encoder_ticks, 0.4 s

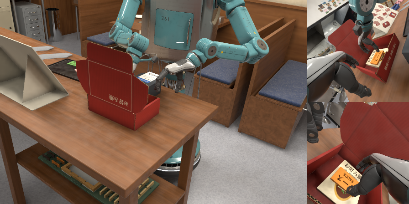R joints 52 0 -48 72 3 -83 56, 594 -33 82, 0 1 -100, 98 -20 0, 62, tips 15 8 125, 21 85 125, 4 85 125. L joints 45 39 -45 102 53 -49 1, 548 130 132, 20 -18 -96, -71 65 -27, 80, tips 15 1 125, 21 -94 126, 4 -94 125. Torso joints 333. Base. Camera 1519 432 630, -82 -30 -48, -38 92 6
2637,2048,1503,2865,2077,1108,2688,62,15,8,125,21,85,125,4,85,125,2557,2494,1532,3203,2655,1486,2056,80,15,1,125,21,-94,126,4,-94,125,333,0,0,2048

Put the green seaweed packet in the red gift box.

2594,2201,1547,3107,2227,1083,2498,92,15,-7,125,21,100,125,4,100,125,2556,2494,1532,3203,2655,1486,2056,80,15,1,125,21,-94,126,4,-93,125,332,0,0,2048
